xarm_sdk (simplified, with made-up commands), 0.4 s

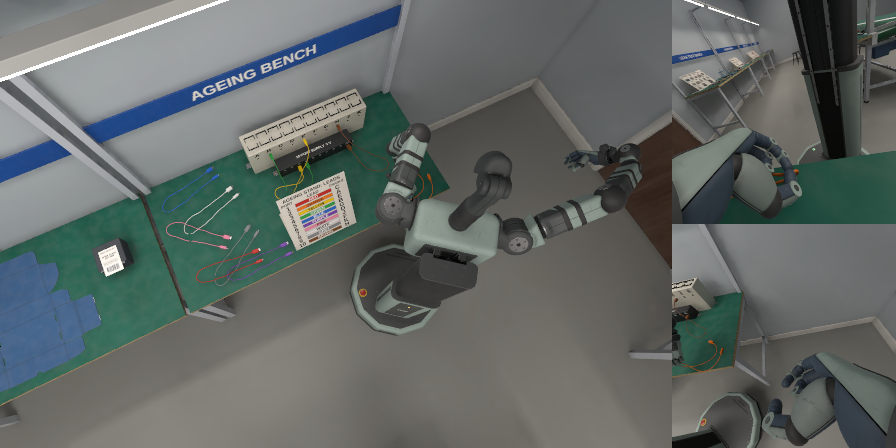R 447 -432 1146, -53 60 -60, 82 18 -54, 10, tips 14 23 91, 14 55 91, 6 37 62, -8 34 56. L 288 135 852, -42 18 -89, 41 91 -1, 0, tips 15 -30 91, 17 -40 91, 6 -38 53, -8 -36 47. Base. Camera -414 322 2523, 30 4 -95, 22 -97 2
right.set_servo_cartesian([447.0, -432.1, 1146.2, -137.8, -36.2, 74.4])
right.set_gripper_position(107)
right.move_thumb(14.4, 23.1, 90.7)
right.move_index(14.5, 55.1, 91.5)
right.move_middle(5.6, 36.5, 62.1)
right.move_ring(-8.4, 33.5, 55.6)
left.set_servo_cartesian([288.3, 134.6, 851.7, -179.5, -27.1, 155.8])
left.set_gripper_position(0)
left.move_thumb(14.9, -29.9, 91.1)
left.move_index(17.2, -40.5, 91.3)
left.move_middle(5.8, -37.8, 53.4)
left.move_ring(-8.3, -35.9, 47.0)
base.move(0.0, 0.0, 0.0)

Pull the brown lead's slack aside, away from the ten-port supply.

right.set_servo_cartesian([447.0, -432.2, 1146.1, -137.8, -36.2, 74.4])
right.set_gripper_position(106)
right.move_thumb(14.1, 22.4, 91.1)
right.move_index(14.4, 55.4, 91.4)
right.move_middle(5.6, 36.3, 61.9)
right.move_ring(-8.4, 33.5, 55.7)
left.set_servo_cartesian([257.4, 172.1, 818.3, -179.8, -26.7, 154.5])
left.set_gripper_position(4)
left.move_thumb(15.3, -35.8, 88.3)
left.move_index(17.3, -35.3, 87.4)
left.move_middle(5.8, -37.3, 52.9)
left.move_ring(-8.2, -35.2, 47.7)
